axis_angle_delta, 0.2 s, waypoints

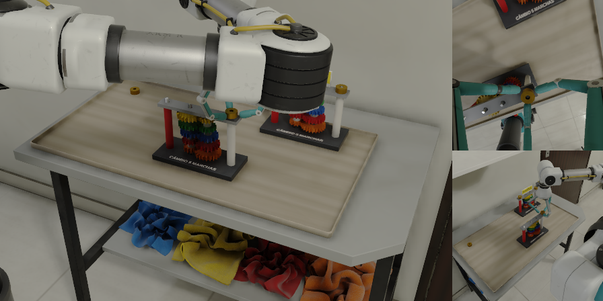R 505 -298 125, 0 0 -100, -73 -68 0, 32, tips 0 -22 168, 19 12 167, -20 11 168. Base. Camera -379 -822 739, 71 43 -55, 52 -85 0

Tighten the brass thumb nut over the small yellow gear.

position: 0.0 0.0 0.0; rotation: 0.19 0.21 0.96 0.1; gripper: 3.1; thumb: 0.0 0.3 0.0; index: -0.2 -0.1 0.0; middle: 0.2 -0.1 0.0
base: 0.0 0.0 0.0
